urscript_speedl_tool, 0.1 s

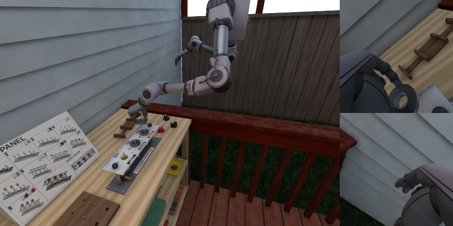R 94 400 1588, 0 100 0, -93 0 36, 96, tips 15 -12 123, 26 105 124, 5 106 125, -16 106 122, -40 102 103. L -195 520 847, 0 100 1, 91 0 -42, 34, tips 15 -10 124, 23 -74 126, 5 -45 63, -12 -43 55, -28 -40 51. Base. Camera 686, -2 49 87, 100 4 0

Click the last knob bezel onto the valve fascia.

speedl(in_tool([0.000, 0.000, 0.000, 0.00, 0.00, 0.00]), a=5) # right
rq_move(0) # right
set_thumb([0.000, 0.000, 0.000]) # right
set_index([0.000, 0.000, 0.000]) # right
set_middle([0.000, 0.000, 0.000]) # right
set_ring([0.000, 0.000, 0.000]) # right
set_little([0.000, 0.000, 0.000]) # right
speedl(in_tool([-0.219, 0.036, -0.033, -0.03, 0.04, -0.57]), a=5) # left
rq_move(204) # left
set_thumb([0.000, 0.000, 0.000]) # left
set_index([0.000, 0.000, 0.000]) # left
set_middle([0.000, 0.000, 0.000]) # left
set_ring([0.000, 0.000, 0.000]) # left
set_little([0.000, 0.000, 0.000]) # left
set_base([0.000, 0.000, 0.00])
